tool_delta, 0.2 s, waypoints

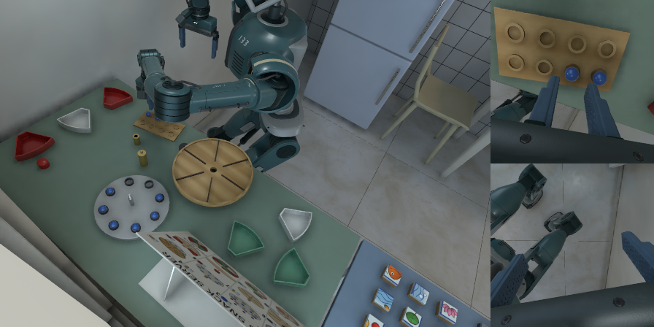R -78 629 959, 0 100 -2, -93 1 37, 110. L -215 803 819, 0 100 1, -91 0 42, 31. Base. Camera 870, 11 79 60, 99 -14 0

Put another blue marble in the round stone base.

R500500500 L501500505500500500500 B500500500
